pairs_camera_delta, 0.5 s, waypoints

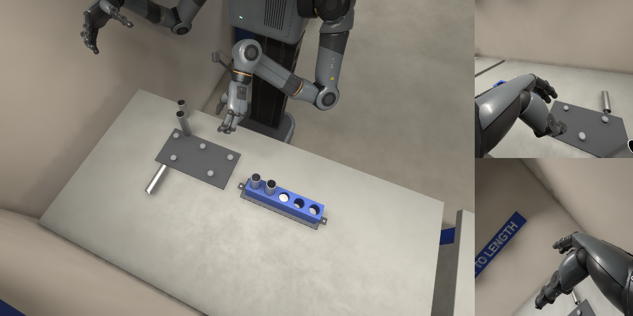R -357 -350 710, 52 82 -24, -85 50 -15, 96, tips 17 -13 122, 29 106 123, 6 107 125, -18 107 121. L -54 -124 833, -49 49 72, -24 -87 43, 54, tips 17 -12 124, 27 -82 125, 6 -82 125, -13 -40 66. Base. Camera 906, -2 -42 -91

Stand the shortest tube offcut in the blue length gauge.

R: position x=+0 y=+0 z=+0 | L: position x=-133 y=-113 z=+81 rotation rx=+2.8 ry=+8.3 rz=+3.8 grip=+1 thumb thumb_x=+0 thumb_y=+0 thumb_z=+0 index index_x=+0 index_y=+0 index_z=+0 middle middle_x=+0 middle_y=+0 middle_z=+0 ring ring_x=+0 ring_y=+0 ring_z=+0 | base forward=+0 left=+0 turn_left=+0.0
